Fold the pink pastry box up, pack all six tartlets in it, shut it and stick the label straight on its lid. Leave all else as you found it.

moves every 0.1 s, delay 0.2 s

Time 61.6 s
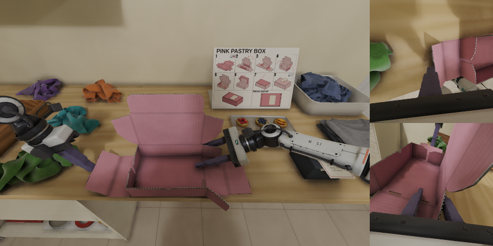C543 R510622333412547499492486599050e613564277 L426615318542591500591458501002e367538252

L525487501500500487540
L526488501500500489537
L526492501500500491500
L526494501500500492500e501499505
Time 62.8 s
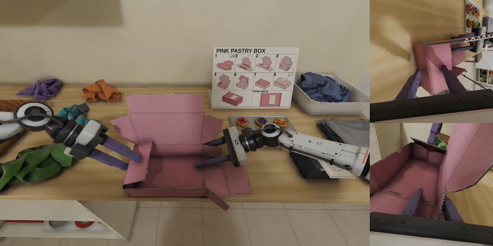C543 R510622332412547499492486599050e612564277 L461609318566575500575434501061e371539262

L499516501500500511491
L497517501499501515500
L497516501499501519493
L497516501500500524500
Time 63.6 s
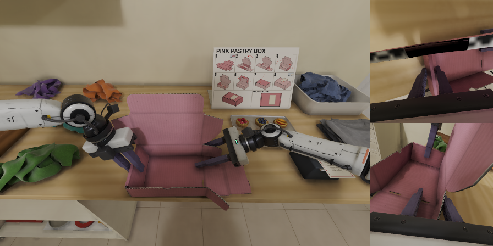C543 R510622333412547499492486599050e612564277 L460620318518598500598482500027e387529282

L492511502499500521490
L489512502499500513490
L488511502499500509490
L488511502499500508490
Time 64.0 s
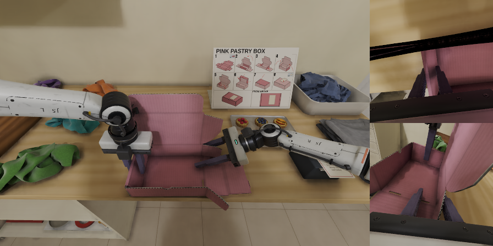C543 R510622333412547499492486599050e612564278 L460620318496600500600504501025e399525291

L488511502499500509490
L489511502499500509490
L489511502499500508490
hold
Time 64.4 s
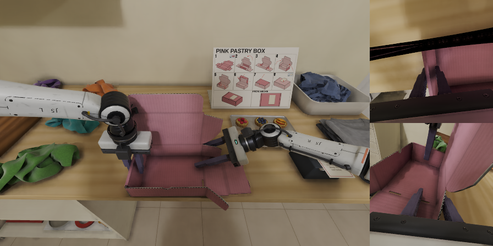C543 R510622333412547500492486599050e612564278 L460620318496600500600504501022e398525291

hold
L490511502499500508490
hold
hold
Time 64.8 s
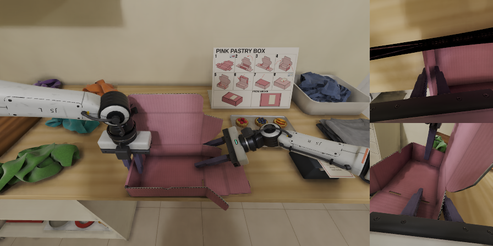C543 R510622333412547500492485599050e612564278 L459620318496600500600504501019e398525290

hold
L491507502
L491503502
L491501502
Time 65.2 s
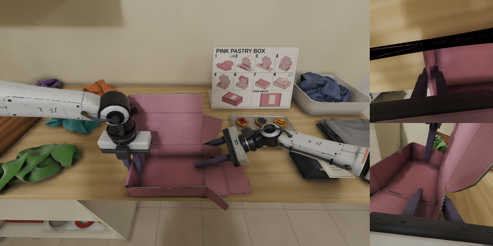C543 R510622333412547500492485599050e612564278 L459619318496600500600504501018e398525290

L494501502
L495501502500500505497
hold
hold
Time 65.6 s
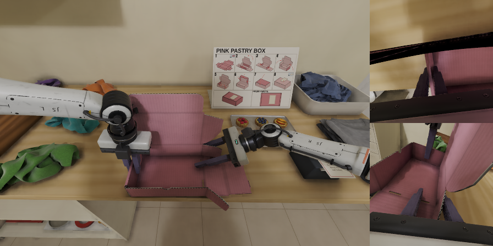C543 R510622332412547499492486599050e612564277 L458619318492600500600508501013e399524291

hold
hold
R510507497494502496510 L497505502
R520495499487504497514 L497509502
R532488502490504499500 L496513501
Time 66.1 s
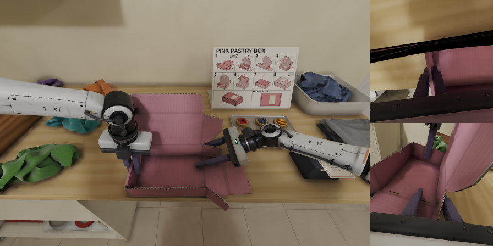C543 R510622332412547499492487599050e613563277 L458619318491600500600509501013e400524291

R539485504495503500505e517485487 L496516501
R549488501498502500500e520486482 L496518500499500502506
R553489500500502501504e521488478 L496517500
R541493496500502501500
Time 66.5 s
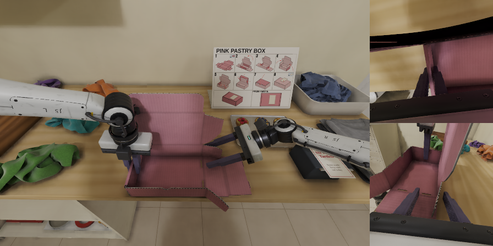C543 R525617332412548498497500600069e620558272 L458621319491600501600509500014e400525291

R524497490499503500511 L496511499
R511501475499505500500
R505503460500507500517
R503505446500508500500
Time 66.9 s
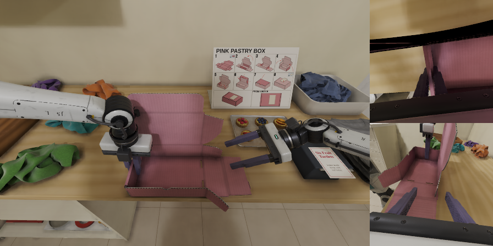C543 R540614330412547501501500600084e626555264 L458622319492600501600508500013e400526291

R502505439500510501509
R499504448499509501500
R496504463499507500505
R488505481500506500500
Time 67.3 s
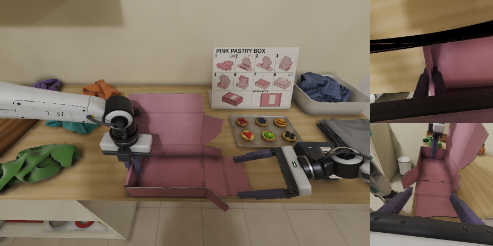C543 R542616304413547515517499599110e637547238 L458622319492600501600508500013e400526291

R480506495500506501505
R477506505499506501500
R480505512499506500504
R490503522500506500500
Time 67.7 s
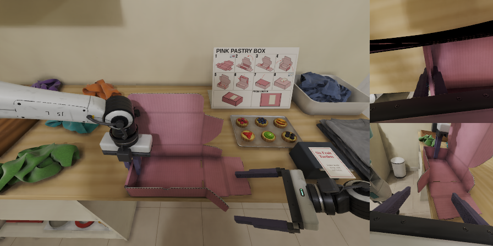C543 R536618297415547524527500596120e637547236 L458622319492600501600508500013e400526291

R499502531500506500504
R504501538500506500500
R504500543500506500500e494503522
R499501545e491504529
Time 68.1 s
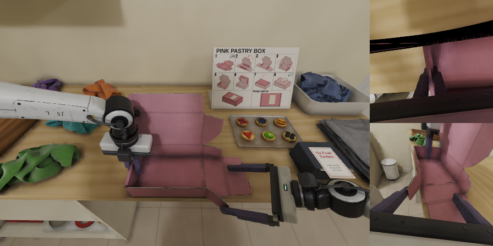C543 R533619308417547531535500594128e636551243 L458622319491600501600509500013e400526291

R493501543500500499500e488508531
R489502525500488499500e486511530
R488501507500476500488e483511532
R489500496500474500500
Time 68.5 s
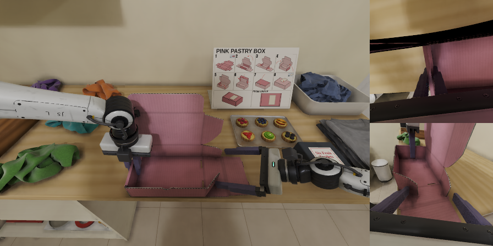C543 R531619325417547531535500593128e631555256 L458623319492600501600508500013e400526291

R489500491500478500464
R489501486500487499500
R489501486500496499471
R484502488
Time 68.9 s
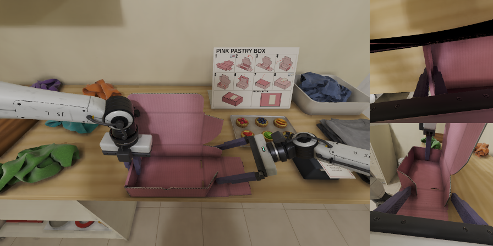C543 R526619323412547501501500600096e624557266 L458623319492600501600508500013e400526291

R479502493
R473502497
R469503500500500500521
R468503501
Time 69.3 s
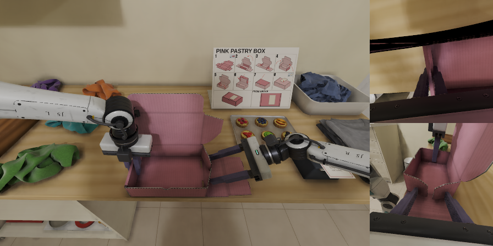C543 R519619319412547500500500600077e623558267 L458623319491600501600509500013e400526291

R469503500500500501538
R480502501
R491502502
hold
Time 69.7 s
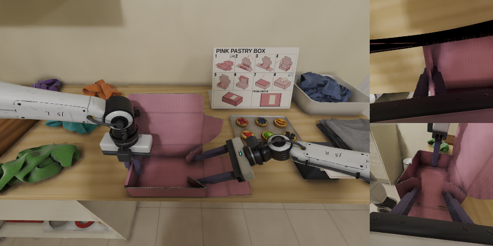C543 R507620318412547500499500600097e618561273 L458623319492600501600508500013e400526291

hold
L497510499
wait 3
R504498502499500500490
R509495501499500499490
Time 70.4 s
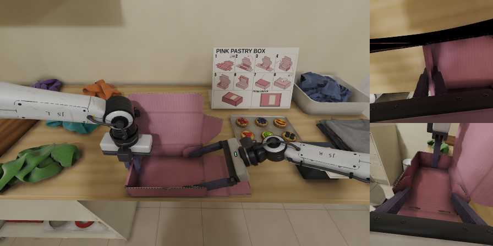C543 R506620319412547500500499600115e618561273 L458623319491600501600509500013e400526292

R515492502500499499490e508488496
R519491500500497498460
R531489501501493494460
R542487501502487490460
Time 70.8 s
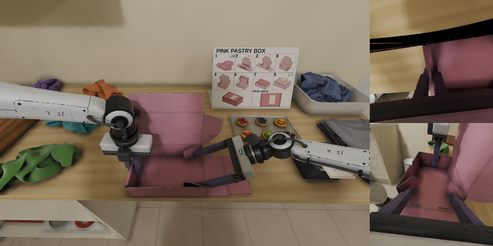C543 R511617318412548498498500600105e621556272 L458622319491600501600509500013e400526291

R545491501507479486460
R543498501513472483460
R538504501517467481460 L497513499
R534509501520465480460e488482517 L497515499
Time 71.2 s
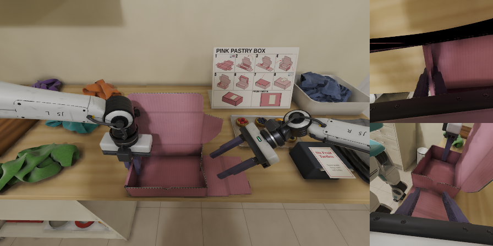C543 R530613318427565481468492594065e622548273 L458622319491600501600509500013e400526291

R532511501522464481460e489480515 L497515499
R531511501522463481460
R531511501521464480475
R530511502521464481500
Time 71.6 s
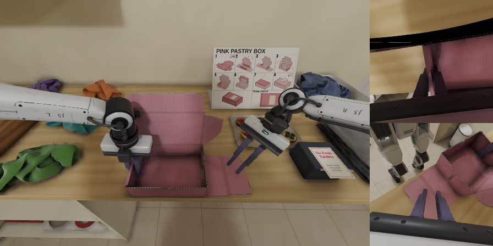C543 R545617318462589476421482559025e618540279 L458624319492600501600508500013e400527292

R530510502521464481500
R529509501520467482500
R517506502512480489500
R505502502504493497500
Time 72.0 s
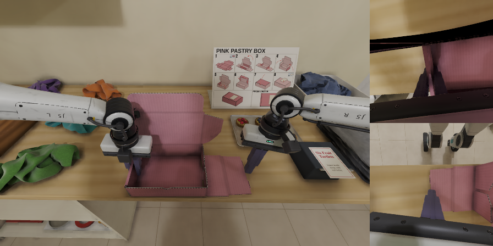C543 R558621318497600497400497506000e619536278 L458624319492600501600508500013e400527292

hold
hold
R499509501
R498516501
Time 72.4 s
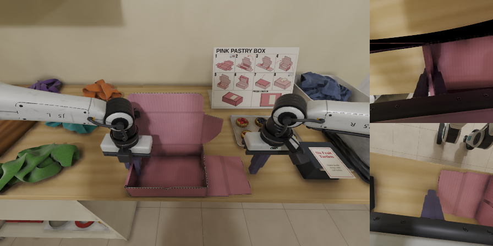C543 R559621319500600500400500499000e619536277 L458624319492600501600508500013e400527292

R498515501
R496508501
R494503501
R491502501500500500500
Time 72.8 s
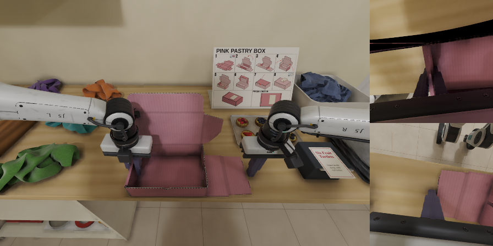C543 R558626319500600500400500500000e618538278 L458624319492600501600508500013e400527292

R493502501
R495501501500500501500
R494496501500500505500
R493490501500500510500
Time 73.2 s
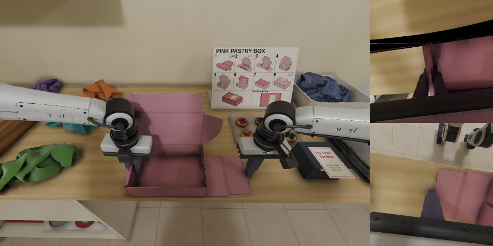C543 R557626319501600500400501500000e616538280 L458624319492600501600508500013e400527292

R490483501500500516500e518497480
R486480501500499522500e522499474
R481481500500499525500
R477485500500500524520
